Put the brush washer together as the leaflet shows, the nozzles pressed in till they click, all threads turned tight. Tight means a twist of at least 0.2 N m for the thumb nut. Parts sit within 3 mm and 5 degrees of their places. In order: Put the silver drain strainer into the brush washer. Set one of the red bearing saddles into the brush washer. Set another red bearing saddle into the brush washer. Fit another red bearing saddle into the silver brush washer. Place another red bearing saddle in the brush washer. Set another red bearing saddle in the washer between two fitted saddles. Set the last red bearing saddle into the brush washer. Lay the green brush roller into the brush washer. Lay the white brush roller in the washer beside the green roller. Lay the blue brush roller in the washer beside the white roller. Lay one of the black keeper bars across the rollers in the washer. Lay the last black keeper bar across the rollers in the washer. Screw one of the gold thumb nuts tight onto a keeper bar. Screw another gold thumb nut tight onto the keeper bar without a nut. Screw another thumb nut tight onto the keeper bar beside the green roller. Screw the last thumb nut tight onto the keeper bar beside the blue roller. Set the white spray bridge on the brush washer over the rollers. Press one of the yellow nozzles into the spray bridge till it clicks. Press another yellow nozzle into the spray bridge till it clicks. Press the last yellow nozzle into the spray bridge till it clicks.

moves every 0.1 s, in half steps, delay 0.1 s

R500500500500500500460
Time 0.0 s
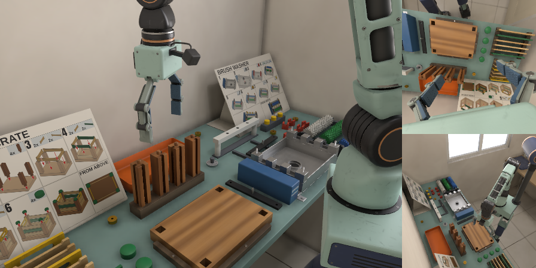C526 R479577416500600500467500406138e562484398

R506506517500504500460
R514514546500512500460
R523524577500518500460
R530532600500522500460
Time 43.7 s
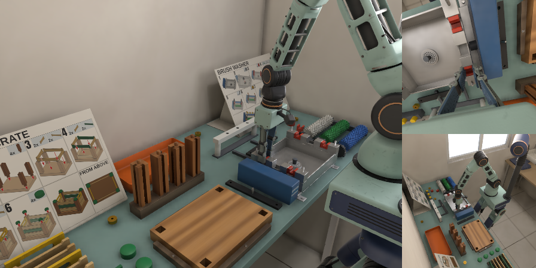C526 R553641495497600501433499426020e576494457

R500502500500500500510
hold
hold
hold
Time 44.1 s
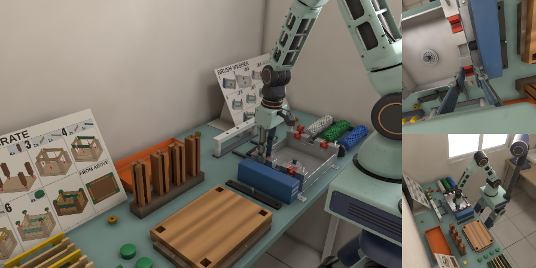C526 R553641495497600501433499426024e576494457

hold
hold
R500488500
R500478500
R500474500
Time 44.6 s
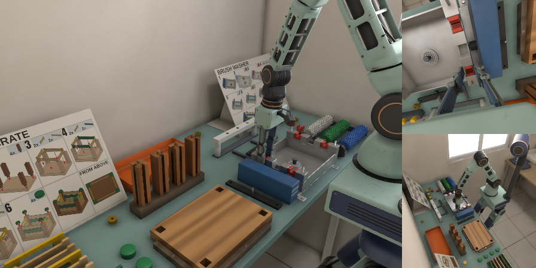C526 R553641495497600501433499426030e577494456

R500470502
R501452506
R505436515500500500511e533478464
R523444548e526488486
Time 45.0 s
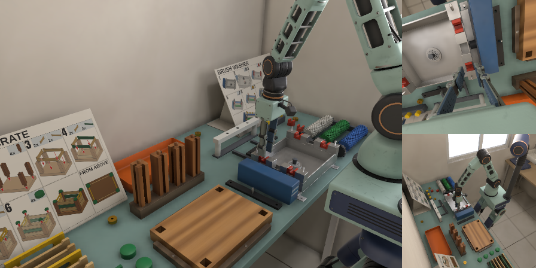C526 R554632496497600501433499426030e581490452

R540464585
R549488610
R554506615500500498500
R554516615500500498500
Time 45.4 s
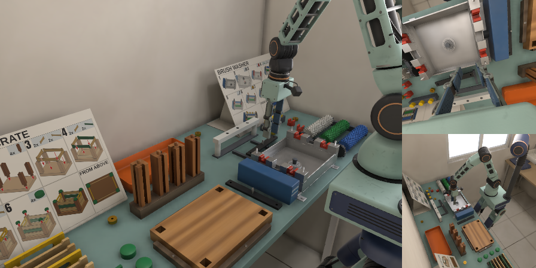C526 R561623512497600501433499426041e585490455

R552516613500500498500
R552516615
R552514615
R552514613502500498500
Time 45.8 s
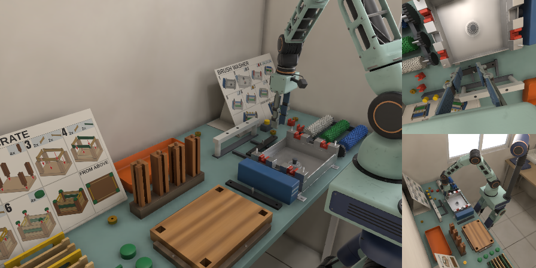C526 R573626538498600500433498426041e584499472

R552514611
R552516611
R552516613502500500500
R552514615
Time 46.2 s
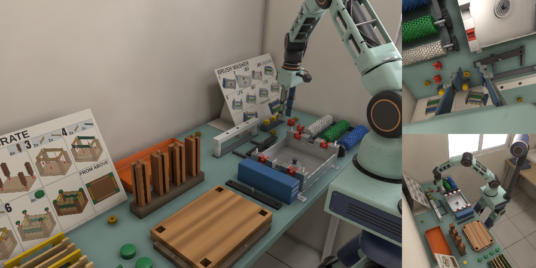C526 R583629560499600499433499426041e587512490

R550514614502500500500
R546518605
R542524597
R530534571502500500500
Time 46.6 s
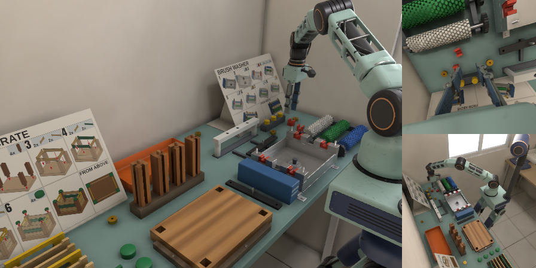C526 R595632584499600499433499426041e595533506

R517548539
R504542518504500499500
R499520506
R497504503
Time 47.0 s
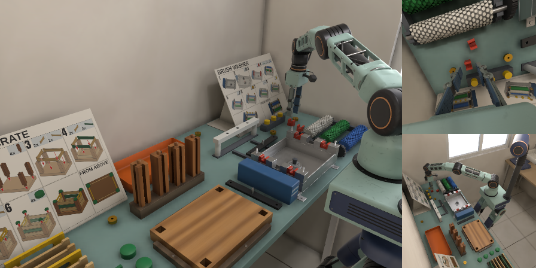C526 R601642597500600499433499426041e601550513

R498500500
hold
R500500500
hold
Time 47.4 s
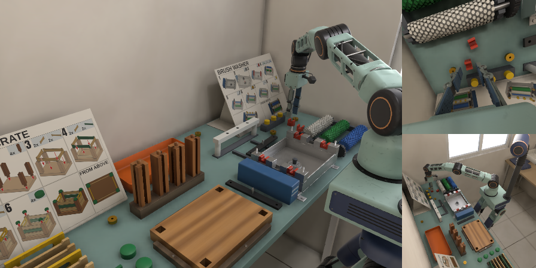C526 R601643597500600500433500426041e600550513

hold
R502520500
R502540500
R502544500500502500500
R500534500
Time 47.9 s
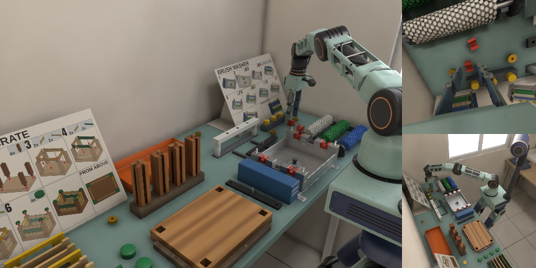C526 R601645597500600500433500426041e600552513

R500518500
hold
R500500500
R500500500500500500460
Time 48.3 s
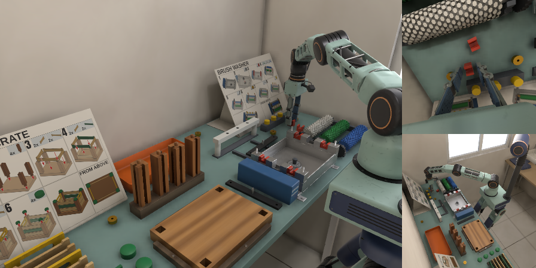C526 R601652597500600500432500426041e601555514

R500500500500500500460
R500500500500500500460
hold
hold
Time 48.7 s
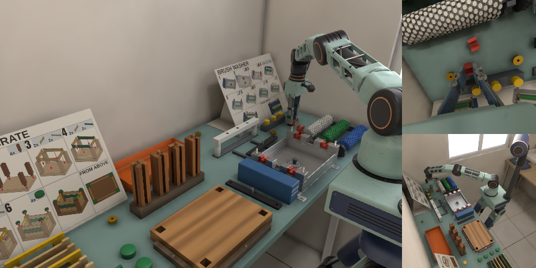C526 R601652597500600500433500426021e601555514

hold
hold
hold
R500488500
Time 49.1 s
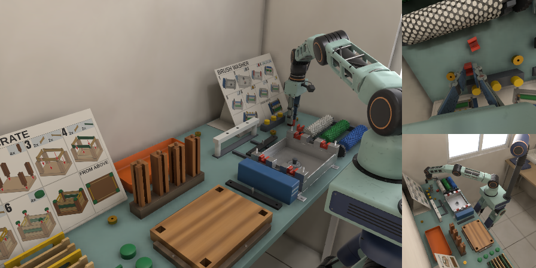C526 R601652597500600500433500426020e601555514

R500474500
R500450500
R500430500
R500406498e496458491
